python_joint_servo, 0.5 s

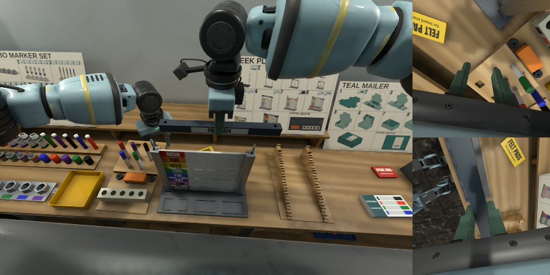R joints 118 14 -95 94 107 -89 -11, 417 -6 332, 0 -1 -100, 100 1 0, 21. L joints 101 35 -106 90 90 -74 -93, 501 198 142, 0 0 -100, -54 84 0, 37. Torso joints 503. Base. Head 4 48. Camera 112 6 626, 67 5 -74, 7 -100 0
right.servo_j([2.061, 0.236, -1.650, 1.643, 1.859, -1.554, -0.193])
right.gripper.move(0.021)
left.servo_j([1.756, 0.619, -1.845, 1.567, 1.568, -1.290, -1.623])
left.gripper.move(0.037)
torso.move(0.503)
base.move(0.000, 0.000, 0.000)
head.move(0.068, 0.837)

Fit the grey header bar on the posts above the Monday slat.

right.servo_j([2.051, 0.134, -1.639, 1.621, 1.858, -1.531, -0.120])
right.gripper.move(0.000)
left.servo_j([1.753, 0.619, -1.845, 1.566, 1.568, -1.288, -1.623])
